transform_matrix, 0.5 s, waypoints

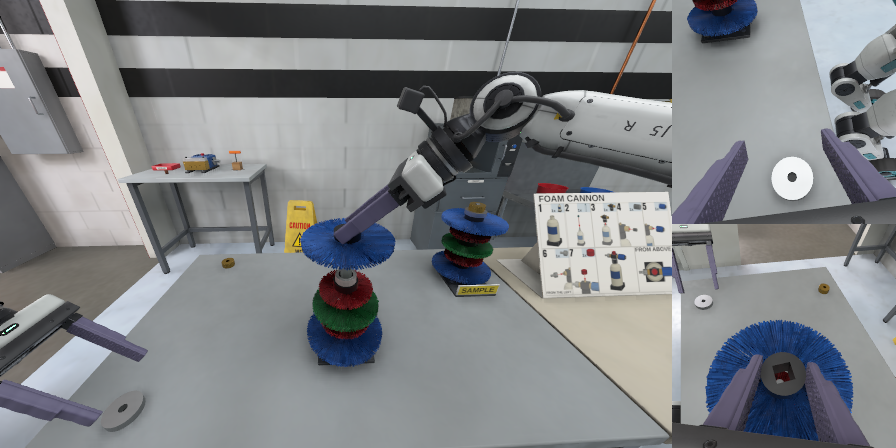R 518 19 293, 18 68 -71, 97 -25 0, 49. L 345 385 82, 10 -69 -71, -99 -16 2, 84. Base. Camera 162 9 470, 90 8 -43, 9 -100 0
right matrix: 0.177 0.967 0.182 0.518 0.689 -0.254 0.679 0.019 0.703 0.005 -0.711 0.293; gripper: 0.049
left matrix: 0.127 -0.987 0.099 0.345 -0.704 -0.160 -0.692 0.385 0.699 0.018 -0.715 0.082; gripper: 0.084
base: 0.000 0.000 0.000

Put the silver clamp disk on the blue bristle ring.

right matrix: 0.176 0.968 0.180 0.518 0.688 -0.251 0.681 0.019 0.704 0.004 -0.710 0.292; gripper: 0.039
left matrix: 0.083 -0.993 0.082 0.339 -0.703 -0.117 -0.701 0.400 0.706 0.001 -0.708 0.077
